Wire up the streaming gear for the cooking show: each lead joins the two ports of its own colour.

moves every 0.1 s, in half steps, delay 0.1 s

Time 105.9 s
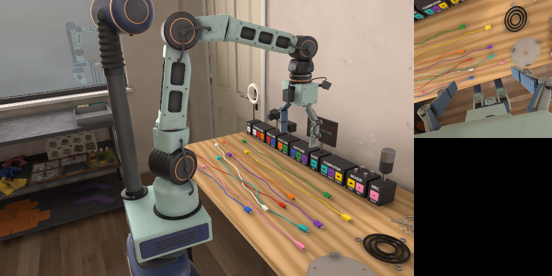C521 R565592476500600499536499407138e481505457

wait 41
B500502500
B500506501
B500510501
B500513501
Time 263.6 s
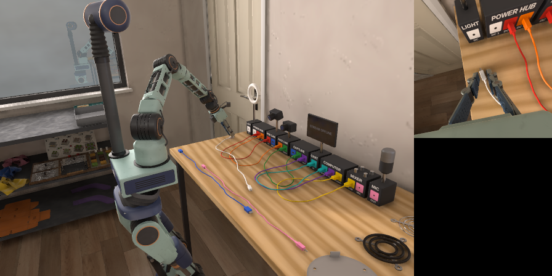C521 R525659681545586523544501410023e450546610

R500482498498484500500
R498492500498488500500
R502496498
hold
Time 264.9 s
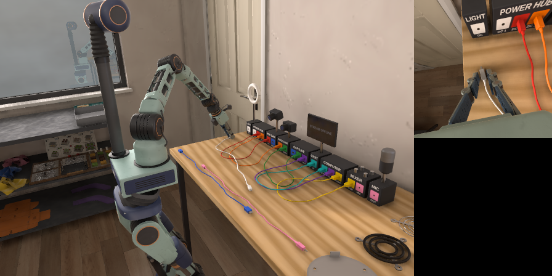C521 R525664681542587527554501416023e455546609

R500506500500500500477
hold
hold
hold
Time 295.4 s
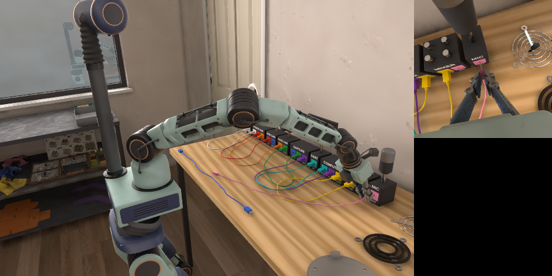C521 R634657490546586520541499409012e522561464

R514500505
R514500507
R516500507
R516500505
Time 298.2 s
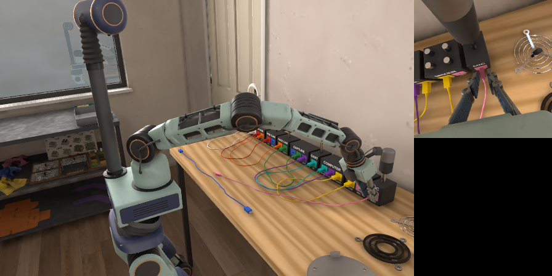C521 R637657492546586520541500409023e524565467

R456472509500492500500
R439466518500484500500
R427470525500474500500
R422476531500466500500
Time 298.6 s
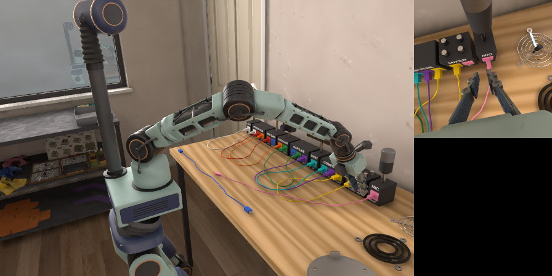C521 R627651494545586524549499413023e518555463

R422482537500464502500
R422484541500464502500e465480458
R421488545500462502500e467486460
R421490543500462502500
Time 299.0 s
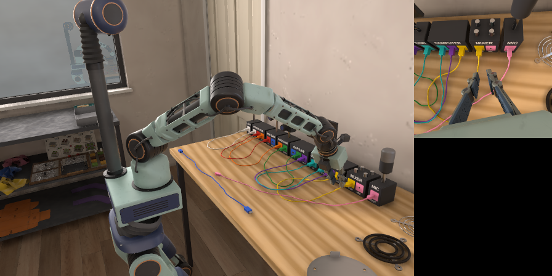C521 R609647502537586534570498428023e509547454

R425494543502464502500
R425496545502464502500
R423496545500464502500
R425496545500464500500
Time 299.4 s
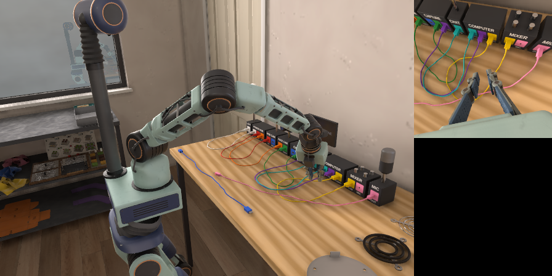C521 R592645511526586543586499450023e503544448

R425498547500464500500
R425500545500464502500
R425502547500464502500
R425502547502464502500
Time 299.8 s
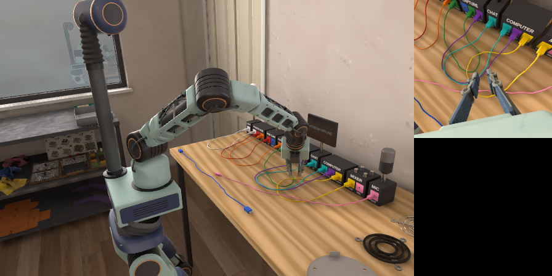C521 R575645521514587548597498475023e500542446

R423502549502462502500
R427502547500464502500
R425504547500464502500
R427504547500464500500
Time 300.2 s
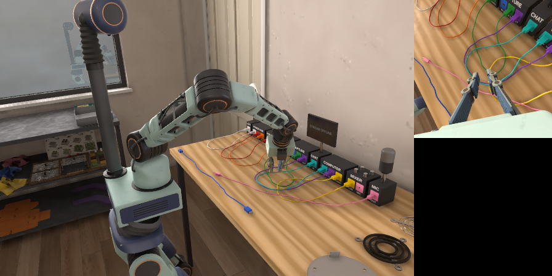C521 R558645531500587550600499502023e500543445

R425506547500464500500e512510505
R425508549500466502500
R427508549500466502500
R427508549500464500500
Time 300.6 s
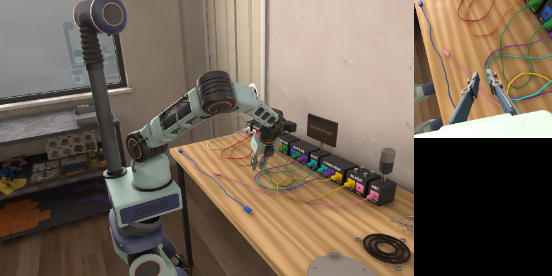C521 R542647542486587548596499529023e502544446

R427510547500464500500
R427510547500464502500
R429512549500464502500
R427516549500464500500
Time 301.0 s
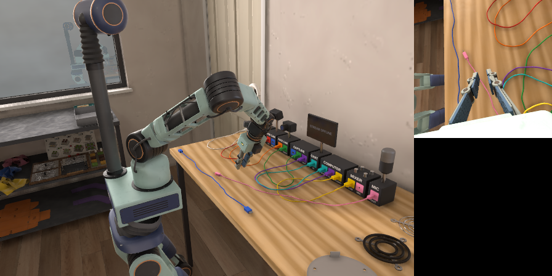C521 R525649552474587542584500554023e507545452

R429518547500466500500
R433520544500468500500
R442526538500472500500
R454526531500478500500
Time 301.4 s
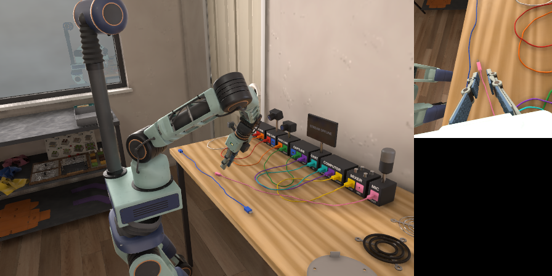C521 R510653562464587534568500574023e514548462

R471520520500488500500
R487514509500494500500
R496506502
hold
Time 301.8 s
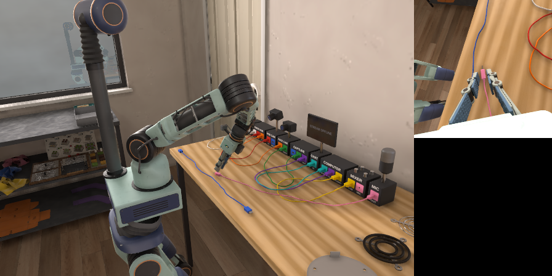C521 R504657565461587530561500579023e518551469

hold
R498506500500508502500
R496514500502516502500
R494526500502518500500
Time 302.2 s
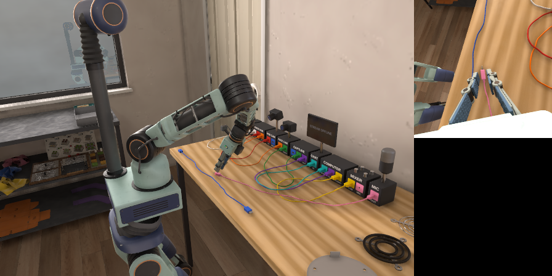C521 R504658565462587532564500577023e518551469

R494532500500516500500e504506500
R496528502500510500500
R498520500
hold
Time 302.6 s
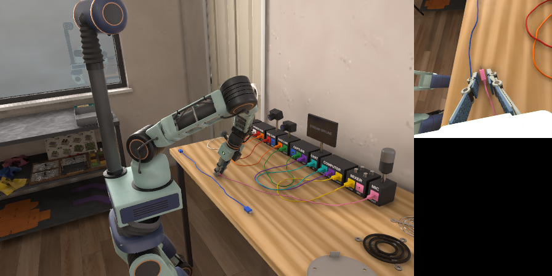C521 R503664565465586536571500570023e519552468

hold
R502506500500500500477
hold
hold
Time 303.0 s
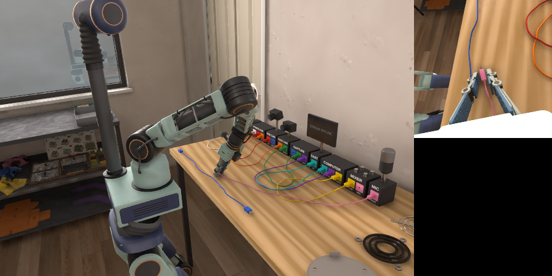C521 R503664565464586536571500570020e519552469

hold
hold
hold
hold
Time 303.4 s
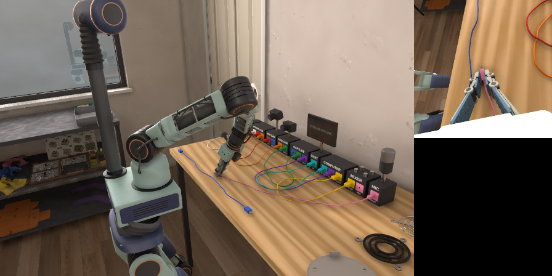C521 R503664565464586536571500570012e519553468

hold
R508492497500502500500
R516478493500508500500
R529460482500516500500
R542450471500524500500
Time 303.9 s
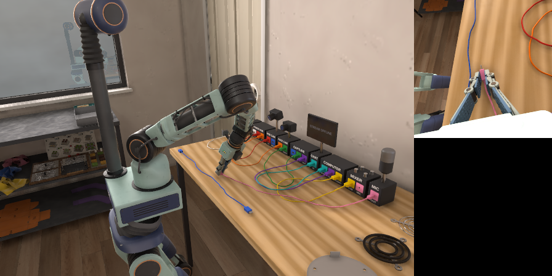C521 R505661564466586537574500567012e518551467

R556452462500530502500
R565462458500534502500
R571470455500536500500
R571476455500536500500
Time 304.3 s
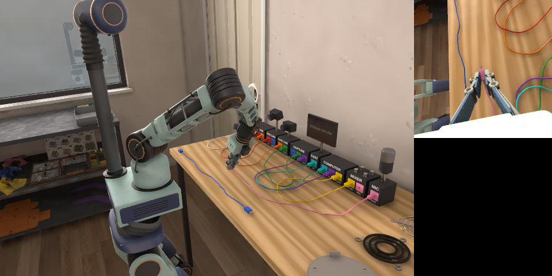C521 R518652556476586544588500548012e509544457

R573480455500536500500
R575484455500536500500
R575486453500538500500
R573488455500538500500
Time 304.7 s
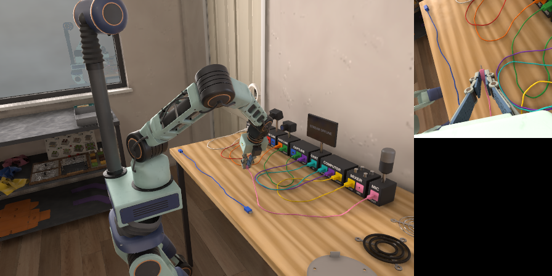C521 R535647546489586550598500522012e501541450

R577490453500538500500
R577492453500536500500
R577494455500536500500
R577494455500538498500
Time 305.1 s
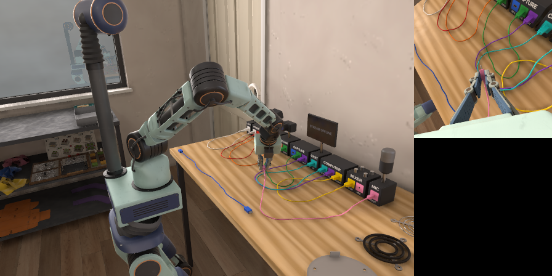C521 R552645536503586551600501493012e497538447

R577496455498538498500
R577498455498536500500
R577500457500536500500
R577502457500536498500
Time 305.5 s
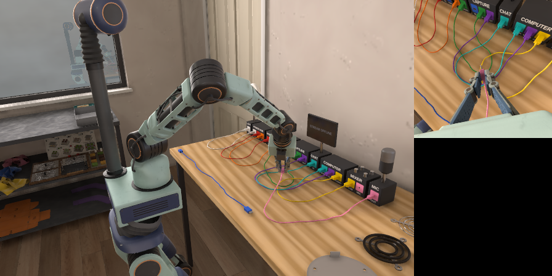C521 R569644527516586548594501466012e497537448

R579502457500538498500
R580504459500538500500
R579506457498536500500
R579508457498536498500
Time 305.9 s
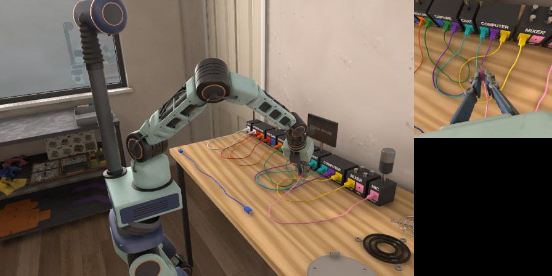C521 R587645517529586542581502441012e500537452

R578510461500538498500
R580514463500538498500
R580518465500538500500
R580520467498538500500
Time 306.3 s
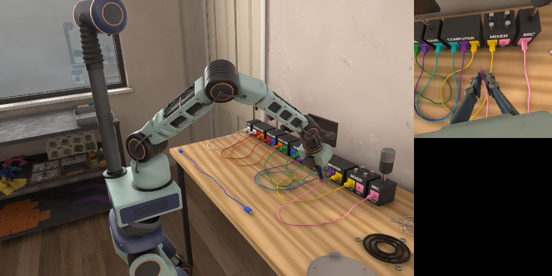C521 R605648509540586532561501421012e506539459

R576524473498532498500
R571530481498526498500
R559532488500516498500
R544528495500508498500
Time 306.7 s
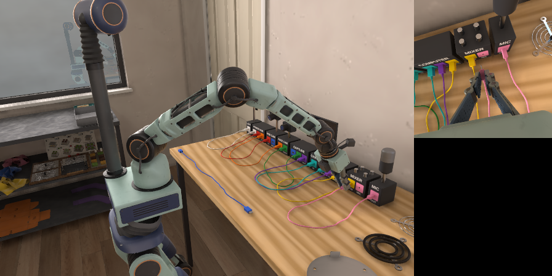C521 R621653504546586522543501409012e515546469

R526520498
R514512501
R506508502
hold
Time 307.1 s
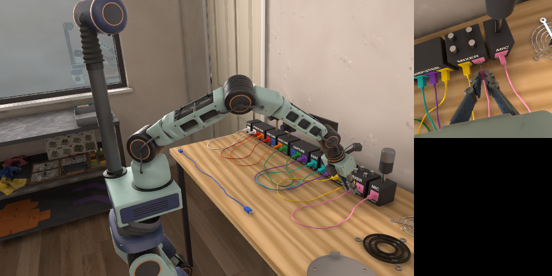C521 R626657504547586521540501409012e520552471

hold
hold
R502498506
R507496510498498500500
R511498509
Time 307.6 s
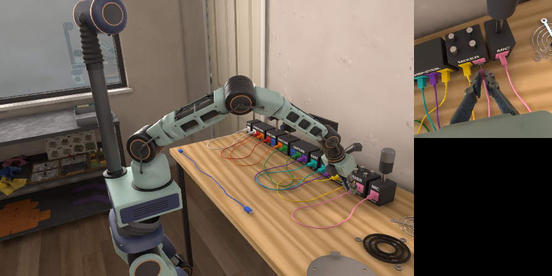C521 R627657505547586521541500409012e520553472

R512498505
R514500505
R514500507
R514500507
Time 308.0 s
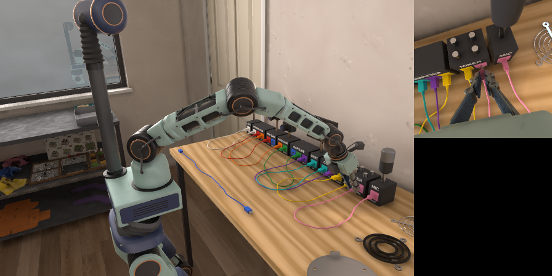C521 R630657506546586521541500409012e521555474

R515502509
R514502507
hold
hold
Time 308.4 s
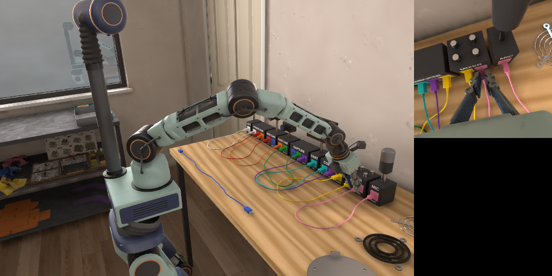C521 R631657506546586521541500409012e522556475

R514502507
R521502511
R525504512
R527504512
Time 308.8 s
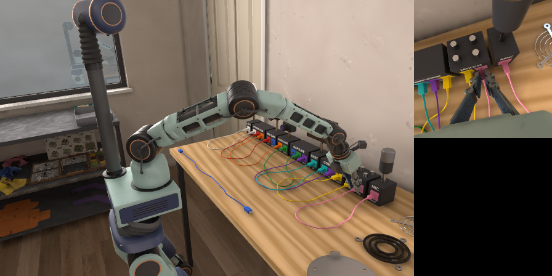C521 R631657507545587520541500409012e523557475

R521504511
hold
R510502505
R500502502
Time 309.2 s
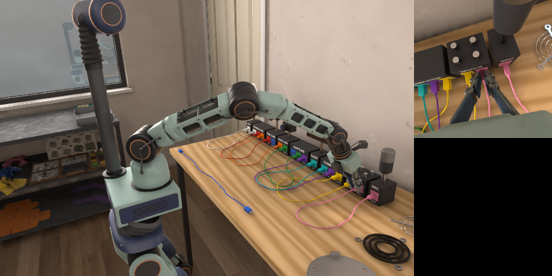C521 R632657507545587520541500409012e524558476

R496502500
R494502500e497498490
hold
hold
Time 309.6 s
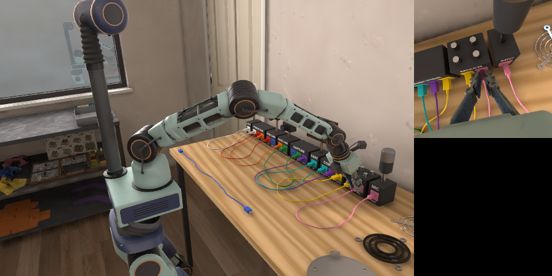C521 R632657507547586521541499409012e523557475

hold
R494502500500500502511
hold
hold
R500498498
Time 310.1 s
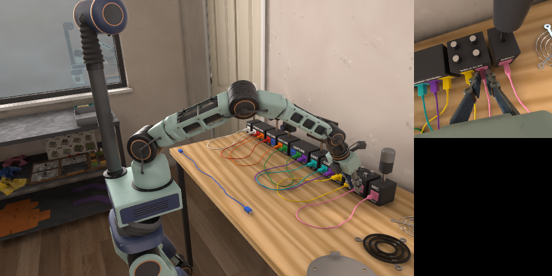C521 R631657507546586521541500409020e523557474

R496494496500500500506
R484486495
R465474492498506502500
R445464487498514506500
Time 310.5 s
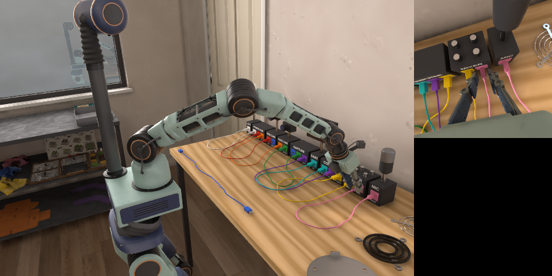C521 R630656507546586521541500409029e521555474

R429464486499522508500
R421470487497528510500
R415478489497532514500
R413482489497536514500
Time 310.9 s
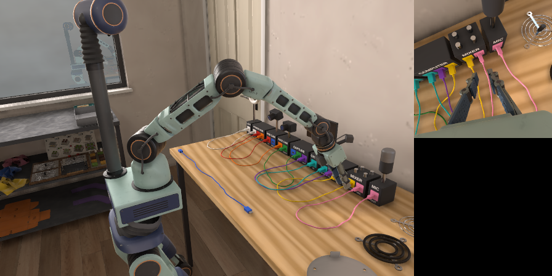C521 R615649503545589512527500404029e512539479

R413486489497536512500
R411490492499536512500
R409494492501536510500
R409496492501536508500
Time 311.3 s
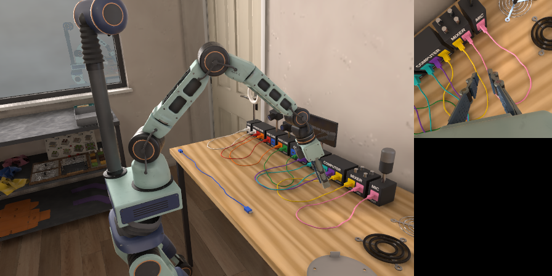C521 R596645501539592500500500400029e501526490

R407498494498536506500
R407500494498538504500
R407504494500538502500
R407506494498538500500
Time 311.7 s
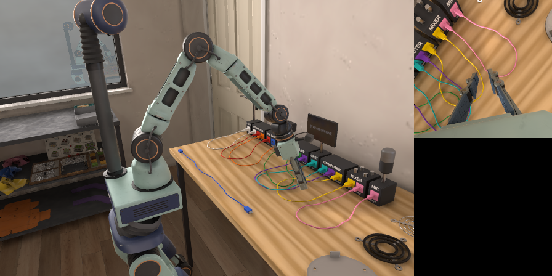C521 R576644499534593490473500404029e489518500

R407506494496536498500
R410508496496536496500
R409512494496536494500
R413514493494536494500e457494551
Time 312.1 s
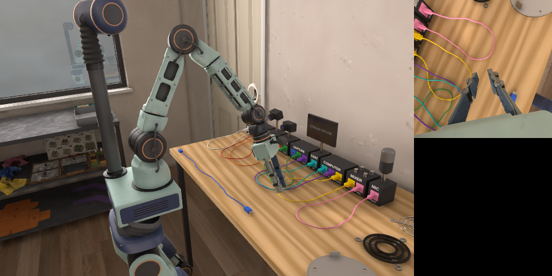C521 R555646497533592480447500415029e477513510

R414518495492536495500e462502559
R416524495490536493500e465512572
R424528497490532493500e471522576
R440530498492526495500e480526571
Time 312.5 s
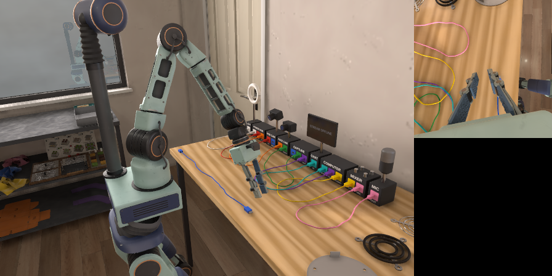C521 R536650495531589467426500432029e468514523

R458528499496518498500e492526557
R476520500498510500500e498518536
R488512499498504500500e503510516
R496506500
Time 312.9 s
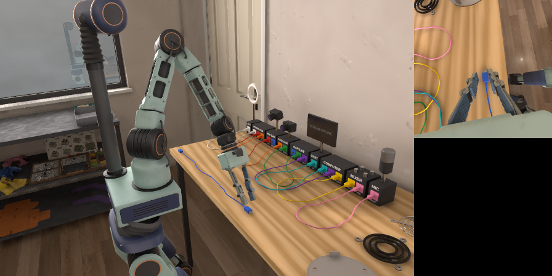C521 R526655495528587459418500443029e465519536

hold
hold
hold
hold
R502508502500506500500
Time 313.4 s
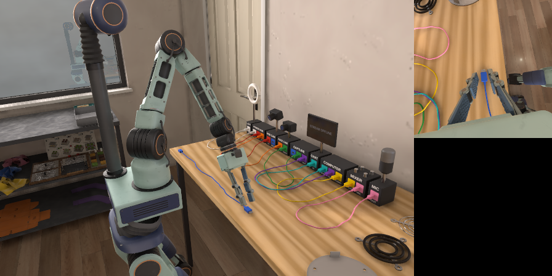C521 R526656495528587458417499444029e465519536

R502520504502510500500
R500532504502514500500
R498536504500518500500
R500528506500512500500
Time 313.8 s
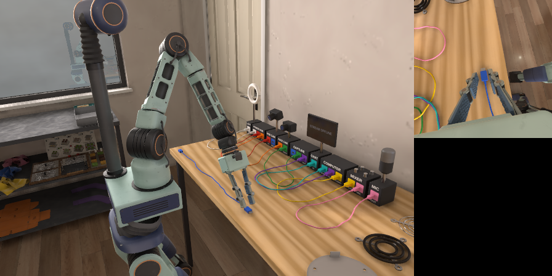C521 R526660495525587457414500450029e469522539

R500516502
R500506500502502500500
hold
R500504500500500500490
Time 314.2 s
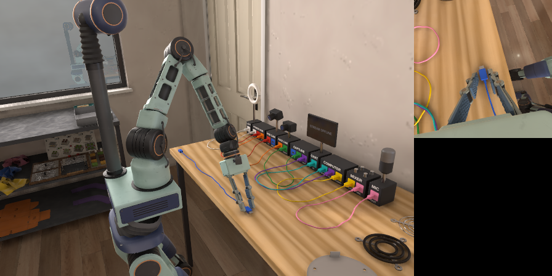C521 R526664496523587456411500455029e472526542

R500504500500500500490
R500504500500500500490
R500504500500500500477
hold
